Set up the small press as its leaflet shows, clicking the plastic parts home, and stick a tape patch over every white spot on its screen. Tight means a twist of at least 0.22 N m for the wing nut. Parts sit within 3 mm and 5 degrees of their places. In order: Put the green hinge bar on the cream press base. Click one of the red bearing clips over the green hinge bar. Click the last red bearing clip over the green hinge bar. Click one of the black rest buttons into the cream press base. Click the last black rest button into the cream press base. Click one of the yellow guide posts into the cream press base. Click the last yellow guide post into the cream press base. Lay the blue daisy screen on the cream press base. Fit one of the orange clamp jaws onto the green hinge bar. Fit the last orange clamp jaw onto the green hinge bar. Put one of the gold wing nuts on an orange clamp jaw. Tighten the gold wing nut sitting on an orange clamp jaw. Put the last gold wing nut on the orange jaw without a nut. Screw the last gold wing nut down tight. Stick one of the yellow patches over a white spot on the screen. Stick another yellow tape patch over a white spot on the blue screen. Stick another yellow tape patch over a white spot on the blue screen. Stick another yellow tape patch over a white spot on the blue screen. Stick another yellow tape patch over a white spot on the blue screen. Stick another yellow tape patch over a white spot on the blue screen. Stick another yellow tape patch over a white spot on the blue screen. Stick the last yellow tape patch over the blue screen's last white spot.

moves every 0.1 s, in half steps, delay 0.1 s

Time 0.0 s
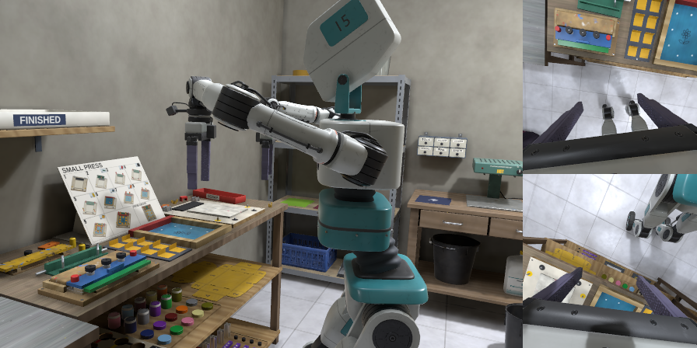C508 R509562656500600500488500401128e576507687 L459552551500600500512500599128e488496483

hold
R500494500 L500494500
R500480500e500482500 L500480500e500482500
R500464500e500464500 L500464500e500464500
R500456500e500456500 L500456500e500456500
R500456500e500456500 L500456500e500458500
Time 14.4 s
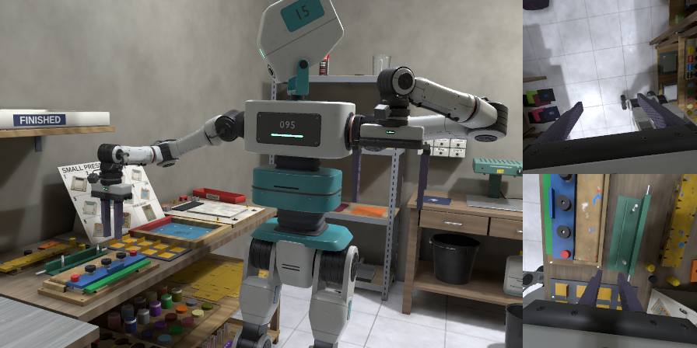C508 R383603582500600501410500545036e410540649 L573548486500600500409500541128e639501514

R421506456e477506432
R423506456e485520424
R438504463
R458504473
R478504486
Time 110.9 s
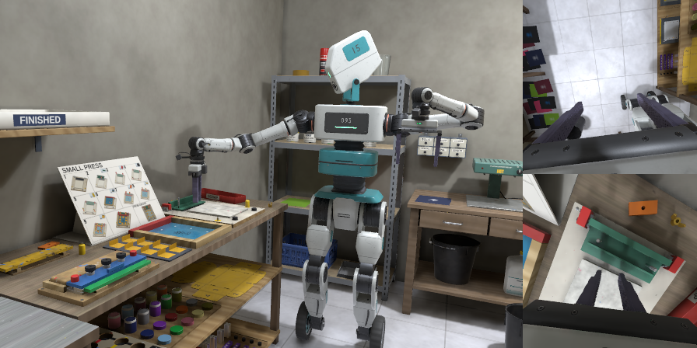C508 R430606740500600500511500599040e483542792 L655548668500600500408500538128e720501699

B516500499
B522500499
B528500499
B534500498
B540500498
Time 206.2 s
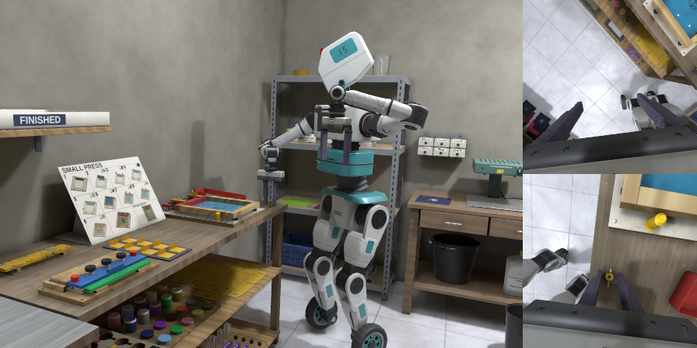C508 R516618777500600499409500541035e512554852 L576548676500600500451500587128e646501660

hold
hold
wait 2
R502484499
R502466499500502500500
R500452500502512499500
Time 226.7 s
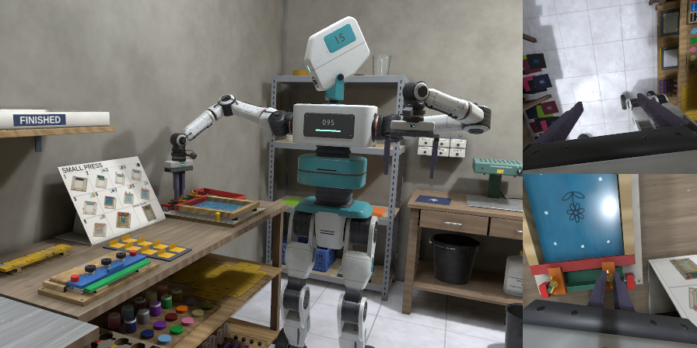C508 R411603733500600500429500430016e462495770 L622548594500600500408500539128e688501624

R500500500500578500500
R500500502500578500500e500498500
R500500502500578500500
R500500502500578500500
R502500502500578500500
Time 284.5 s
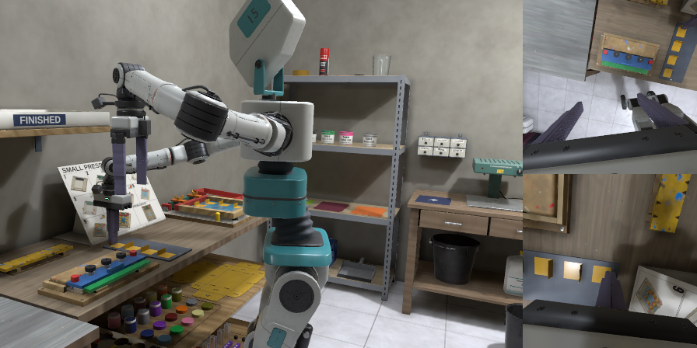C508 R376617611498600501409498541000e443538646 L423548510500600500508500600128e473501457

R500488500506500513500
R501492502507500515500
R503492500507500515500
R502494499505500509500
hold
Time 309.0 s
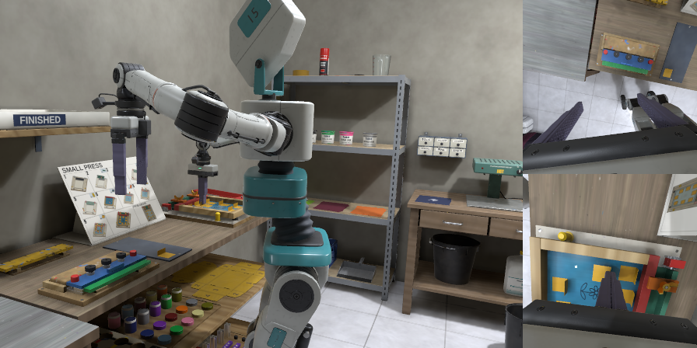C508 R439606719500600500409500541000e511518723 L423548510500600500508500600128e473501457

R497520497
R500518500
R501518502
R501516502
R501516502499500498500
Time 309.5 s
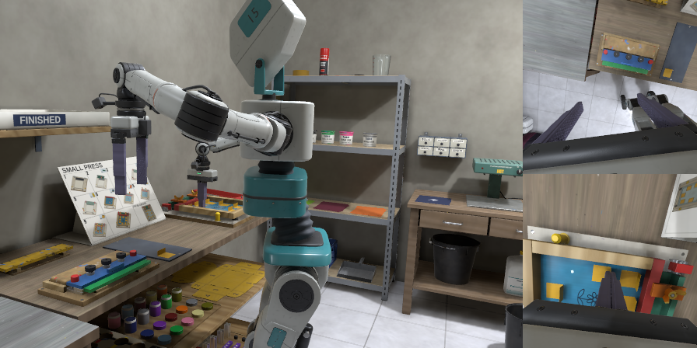C508 R439610719499600500409499541000e510519723 L424548509500600500508500600128e473501457

R501518502
hold
hold
hold
R501510502
R501502502
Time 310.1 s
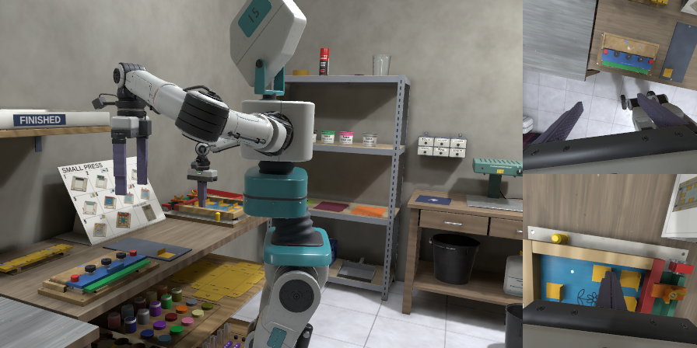C508 R439610719500600500409500541000e510519723 L424548509500600500508500600128e473501457

R501498502
R501494502
hold
hold
hold
R498498501500500500512
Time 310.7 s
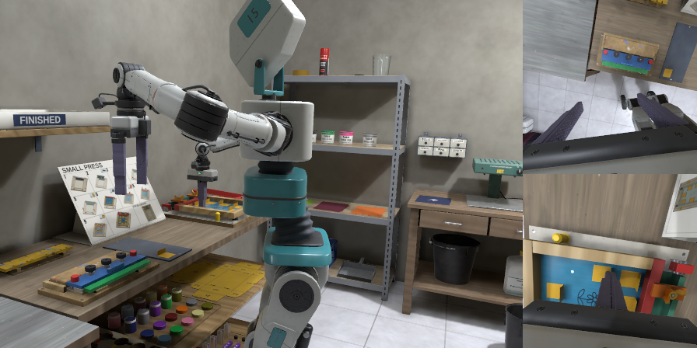C508 R439610719500600500409500541000e510519723 L423548510500600500508500600128e473501457

R498500501
hold
R500498500
R502496499
R500490497
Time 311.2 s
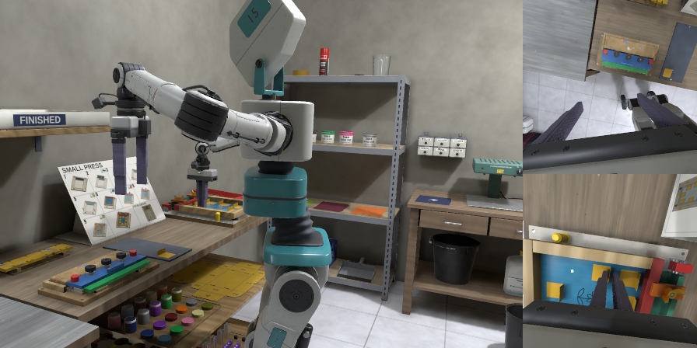C508 R439609719500600500409500541012e510519723 L423548510500600500508500600128e473501457

R499478496
R497468487500500500506
R491472461
R483482433
R476488408e463506497
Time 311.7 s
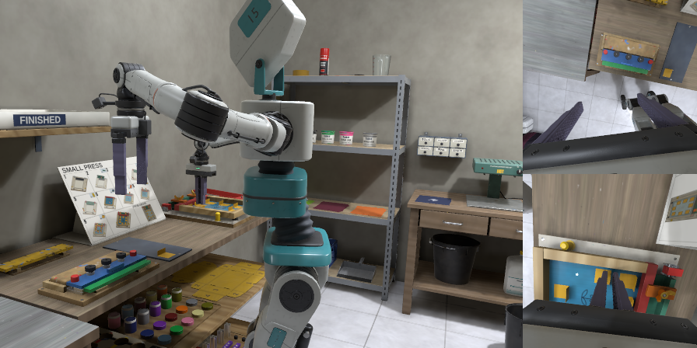C508 R437603710500600500409500541015e509518723 L424548510500600500508500600128e473501457

R472492388
R468494381
R471496378
R472496380
R474498378
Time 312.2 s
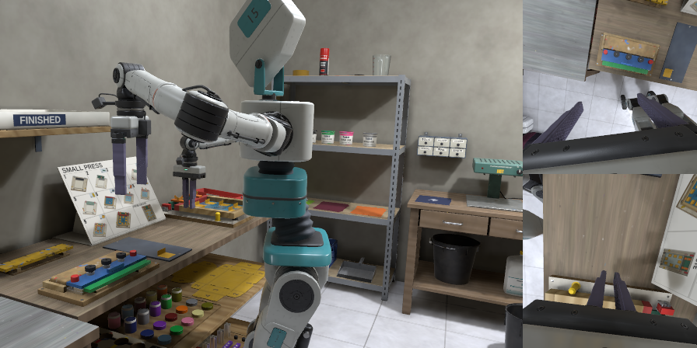C508 R429601678500600500409500541018e491524718 L423548510500600500508500600128e473501457

R478502377e418520461
R483504376
R485506377
R488508377
R493512376
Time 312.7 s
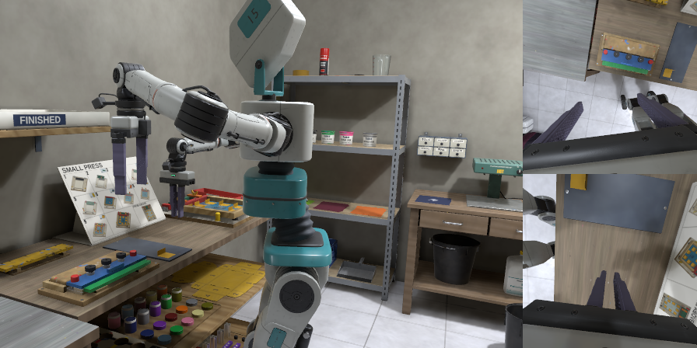C508 R424602643500600500409500541018e468530704 L423548510500600500508500600128e473501457

R497514378
R498514376
R498516376
R500516378
R501516382
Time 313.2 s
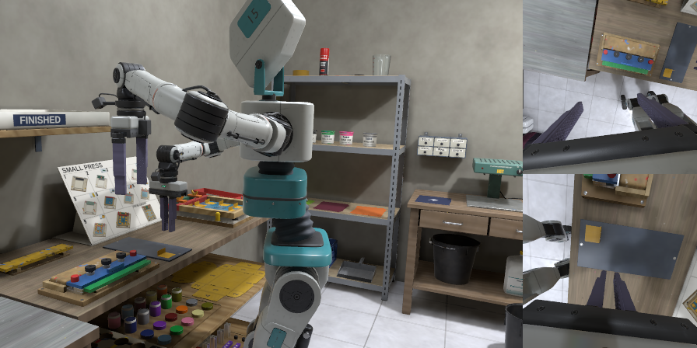C508 R423606612501600500409501541018e453536684 L423548510500600500508500600128e473501457

R502516399498498501500
R501516421
R500520453
R500522482
R499514496
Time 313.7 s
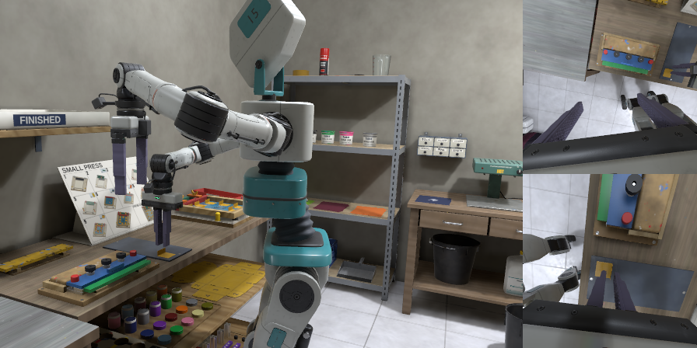C508 R424611590500600500409500541018e446541662 L423548510500600500508500600128e473501457

hold
hold
hold
R497520500500502500500
R494536499
R497524500
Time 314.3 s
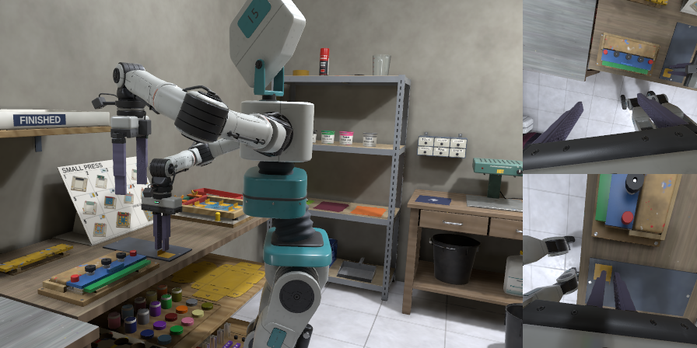C508 R423616590500600500409500541018e447543661 L423548510500600500508500600128e473501457

R497506500501500502482
R500498500
R500496500500500500500
hold
R500498500
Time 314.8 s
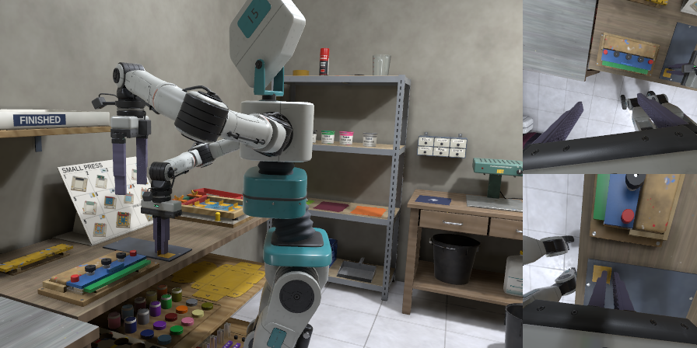C508 R423616590500600500409500541000e447543661 L423548510500600500508500600128e473501457

R502496499501500502500
R502494499501500504500
R502492499505500509500
R502488499506500513500
R501490502507500515500
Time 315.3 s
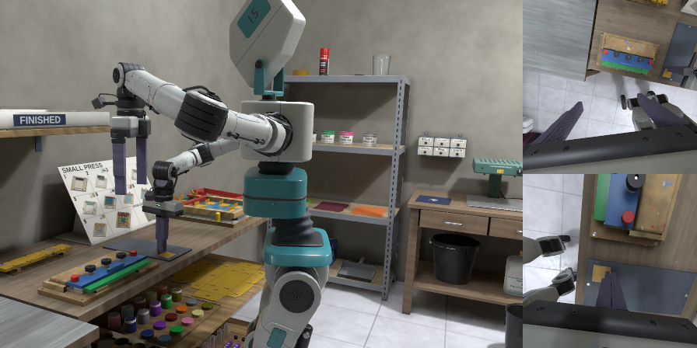C508 R423615590493600503409492541000e446542660 L424548510500600500508500600128e473501457

R501492502507500515500
hold
hold
R498500501
R498500501501500502500
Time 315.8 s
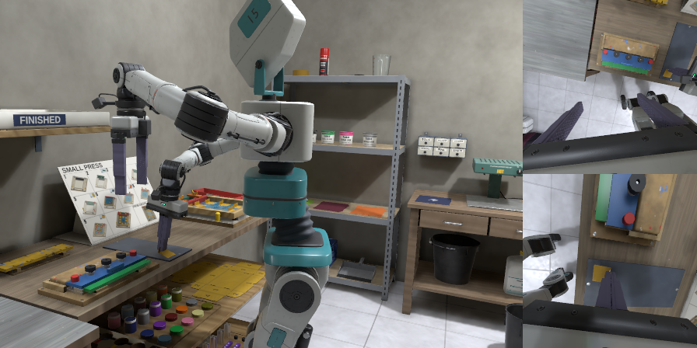C508 R423614590486599506410485541000e445541659 L423548510500600500508500600128e473501457

hold
R500500500500500500500
R501498502
R501486510
R499476524
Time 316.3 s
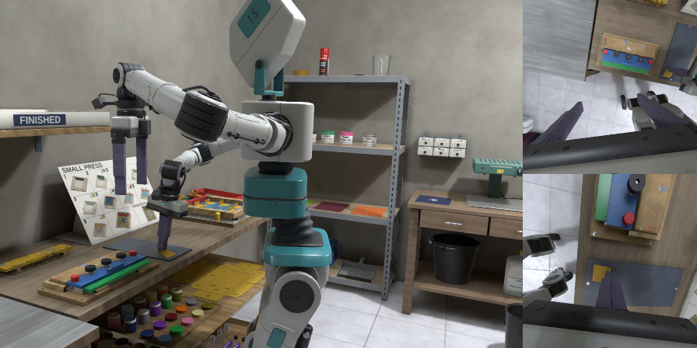C508 R423612591486599507410484541000e445540660 L423548510500600500508500600128e473501457

R499476555499500498500
R502482587499500496500
R503482612499500496500
R501480626499500496500
R503480631499500496500
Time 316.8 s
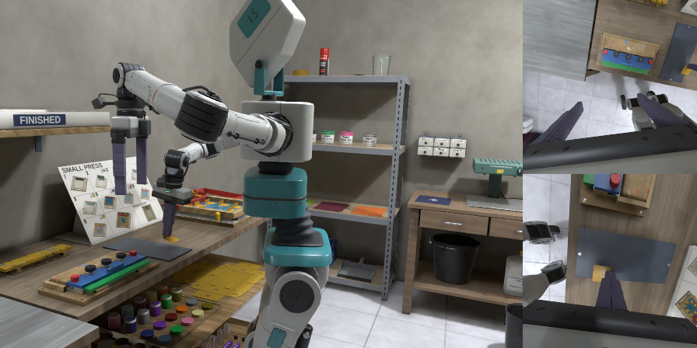C508 R423607616488599505410487541000e453535685 L423548510500600500508500600128e473501457

R505480631499500496500
R510482630499500496500
R515484631498500494500e587466586
R522486630e593460576
R530488629499500496500
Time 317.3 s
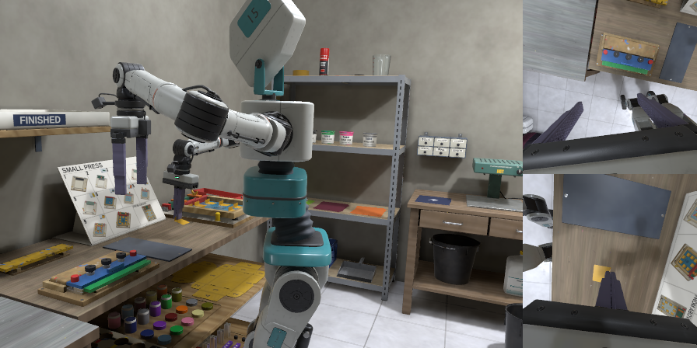C508 R427602653492600503409491541000e477526711 L423548510500600500508500600128e473501457

R538492627501500494500
R547494625501502494500
R554496621499502496500
R559496620499500496500
R565498618499500496500
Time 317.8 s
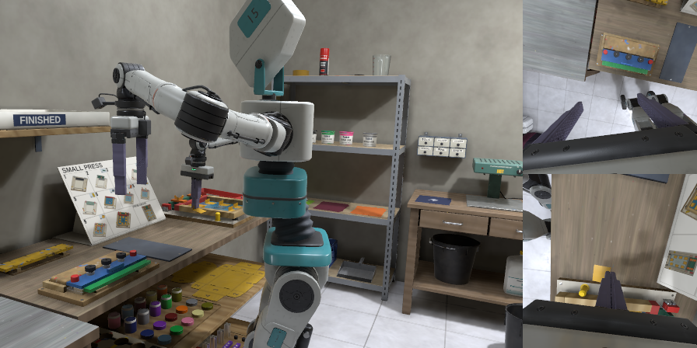C508 R440600688496600501409496541000e508518723 L423548510500600500508500600128e473501457

R567500614498500494500
R562500605
R554502590501500494500
R538502564
R522500539
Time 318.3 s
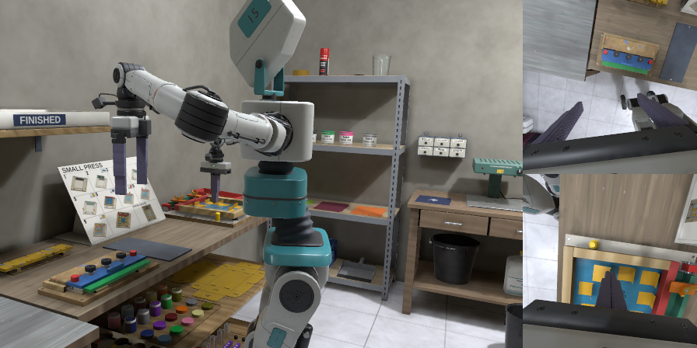C508 R456600714500600500409500542000e527511723 L424548510500600500508500600128e473501457

R510500518
R504500505
hold
hold
hold
R494516490
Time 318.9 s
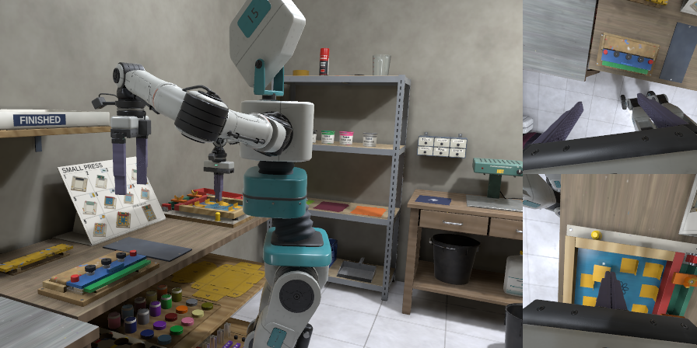C508 R457600716500600500409500542000e529510722 L423548510500600500508500600128e473501457

R490532479
R493536482
R495532488
R498524494
R499520498
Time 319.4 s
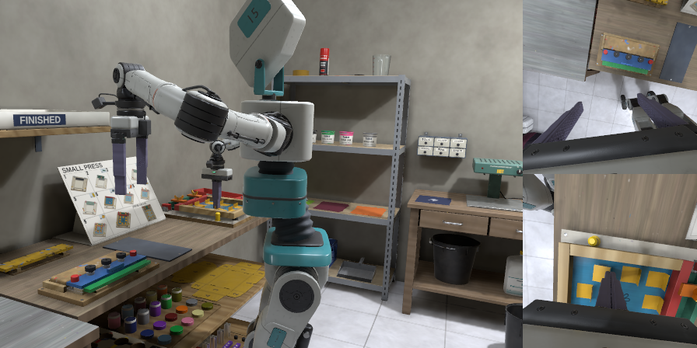C508 R456608712500600500409500542000e524512723 L423548510500600500508500600128e473501457

R500518500
R500516500
R500516500
hold
R500506500499498498500
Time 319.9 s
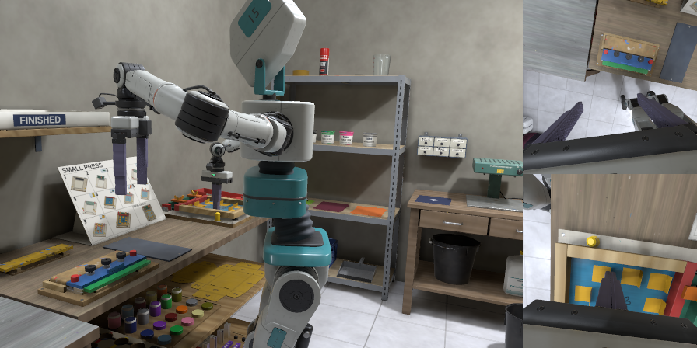C508 R456610712500600500409500542000e523512723 L424548509500600500508500600128e473501457

R500496500
R500494500
hold
hold
hold
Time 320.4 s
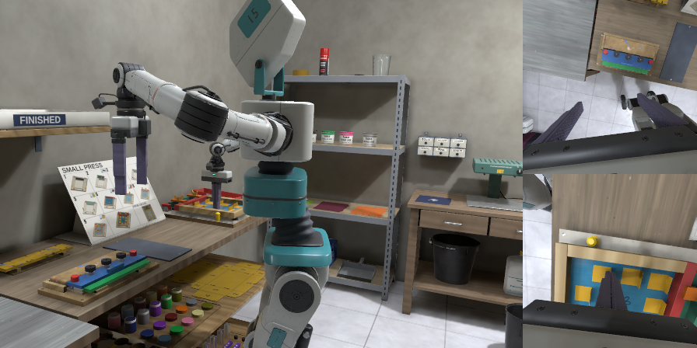C508 R456610712500600500409500541000e524512723 L423548510500600500508500600128e473501457

R498500501500500500512
R498502501
hold
R498498501
R500494500
R502488499
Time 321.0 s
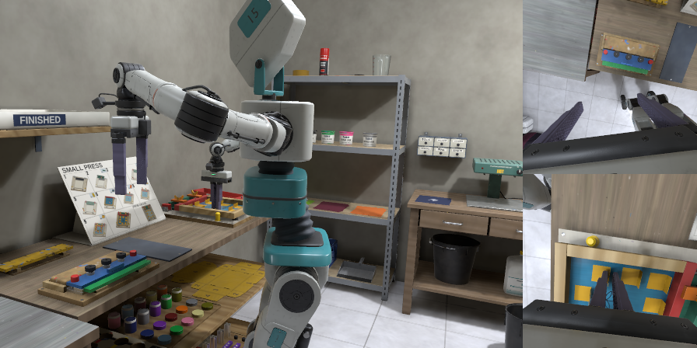C508 R455610712500600500409500541012e523512723 L423548510500600500508500600128e473501457

R502476499
R503462500
R511444504
R526428512500500500540e545490494
R553426526500500500540
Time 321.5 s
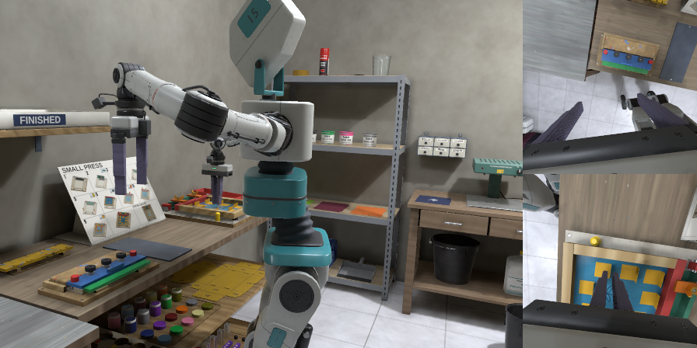C508 R457598713500600500409500541012e531510722 L423548510500600500508500600128e473501457

R580432537500500500540
R594434544499500498540
R597436544499500498540e595482457
R586444540499500498540
R569452533499500498538
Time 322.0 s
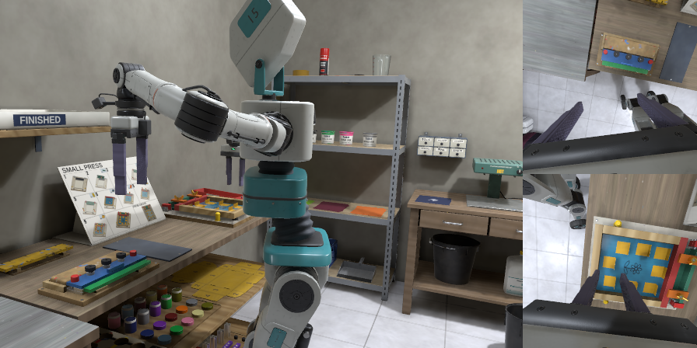C508 R478581723500600500409500541052e552505714 L424548510500600500508500600128e473501457

R548468523
R529482513
R514492507
hold
hold
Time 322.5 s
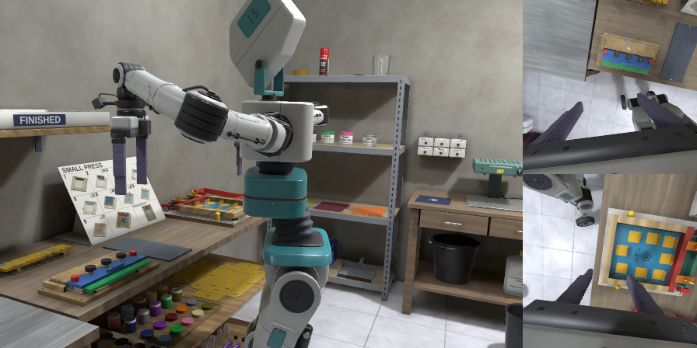C508 R490573728500600499409500541090e562503708 L423548510500600500508500600128e473501457

hold
hold
hold
hold
hold
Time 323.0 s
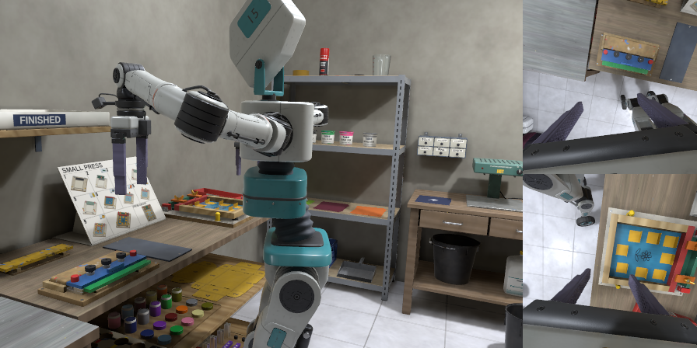C508 R490573728500600500409501541090e562503708 L423548510500600500508500600128e473501457

hold
hold
hold
hold
hold
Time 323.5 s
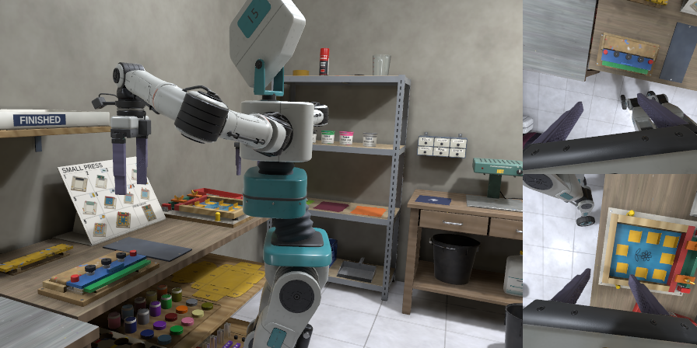C508 R490573728500600500409501541090e562503708 L423548510500600500508500600128e473501457

done
